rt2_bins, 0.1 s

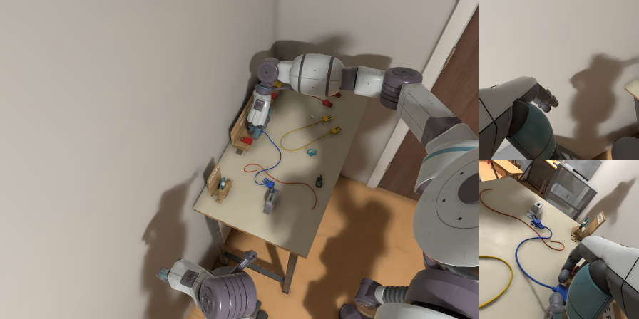R 689 -424 818, 2 0 -100, 3 100 0, 12, tips 29 35 134, 27 78 136, 9 56 79. L 551 241 1129, 0 0 -100, -100 0 0, 119, tips 21 14 152, 30 -130 154, 6 -130 154. Base. Camera 314 372 2130, 26 -43 -87, -90 -44 -5

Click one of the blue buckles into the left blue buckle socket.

0 116 133 134 128 128 125 214 127 126 128 127 131 128 128 127 131 128 128 128 128 128 128 0 128 128 128 128 128 128 128 128 128 128 128 128
